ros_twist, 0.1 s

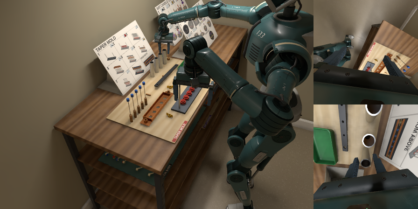R 610 -344 956, 0 0 -100, 100 8 0, 41. L 350 349 1158, 0 0 -100, 100 -7 0, 110. Base. Camera 281 1065 1742, 21 -73 -65, -97 -23 -5

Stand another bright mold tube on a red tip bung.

right_twist: {linear: {x: 0.000, y: -0.001, z: 0.000}, angular: {x: 0.09, y: 0.00, z: 0.00}}
right_gripper: {position: 0.015}
left_twist: {linear: {x: 0.000, y: 0.000, z: 0.000}, angular: {x: 0.00, y: 0.00, z: 0.00}}
left_gripper: {position: 0.110}
cmd_vel: {linear: {x: 0.000, y: 0.000}, angular: {z: 0.00}}
